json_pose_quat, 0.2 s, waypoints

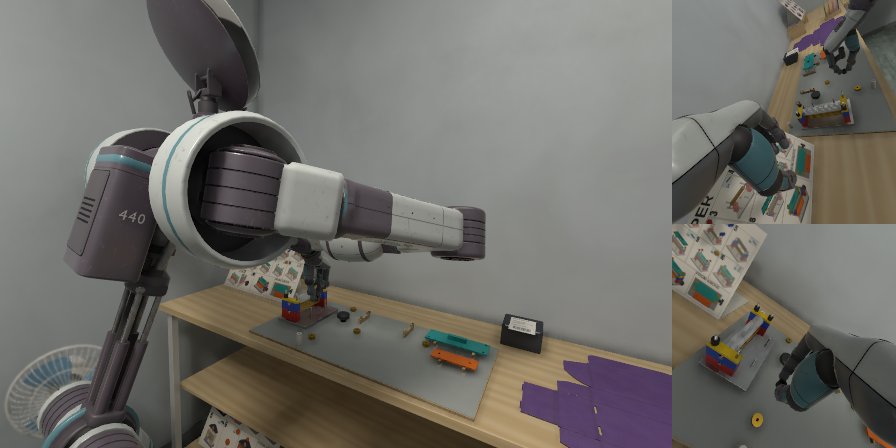R 532 125 150, -1 1 -100, 98 21 -1, 0, tips 22 44 153, 24 74 155, 9 55 79. L 583 515 265, 0 1 -100, -65 76 0, 40, tips 22 -28 153, 30 -88 155, 6 -88 154. Camera -242 -659 550, 73 67 -14, 68 -73 4
{"right": {"position": [0.532, 0.125, 0.150], "rotation": [0.006, -0.628, -0.778, 0.000], "gripper": 0.000, "thumb": [0.022, 0.044, 0.153], "index": [0.024, 0.074, 0.155], "middle": [0.009, 0.055, 0.079]}, "left": {"position": [0.583, 0.515, 0.265], "rotation": [0.002, -0.345, 0.939, 0.003], "gripper": 0.040, "thumb": [0.022, -0.028, 0.153], "index": [0.030, -0.088, 0.155], "middle": [0.006, -0.088, 0.154]}}

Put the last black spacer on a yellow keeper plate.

{"right": {"position": [0.534, 0.178, 0.161], "rotation": [0.003, -0.638, -0.770, -0.002], "thumb": [0.023, 0.054, 0.150], "index": [0.026, 0.063, 0.151]}, "left": {"position": [0.583, 0.516, 0.265], "rotation": [0.003, -0.345, 0.939, 0.002]}}
